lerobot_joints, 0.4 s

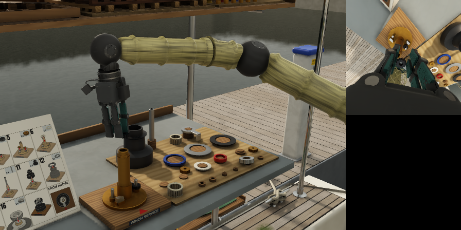R joints 112 3 81 58 -62 -100 -130, 835 154 241, -11 -1 -99, 9 -100 0, 27. Torso joints 551. Camera 210 1055 684, 42 -84 -34, -89 -45 1
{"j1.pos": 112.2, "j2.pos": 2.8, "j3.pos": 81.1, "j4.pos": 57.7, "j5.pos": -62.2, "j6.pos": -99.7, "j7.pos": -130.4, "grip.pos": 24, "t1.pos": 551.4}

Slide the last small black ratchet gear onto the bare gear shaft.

{"j1.pos": 111.4, "j2.pos": -6.5, "j3.pos": 82.7, "j4.pos": 46.1, "j5.pos": -65.5, "j6.pos": -103.8, "j7.pos": -162.1, "grip.pos": 19, "t1.pos": 549.0}
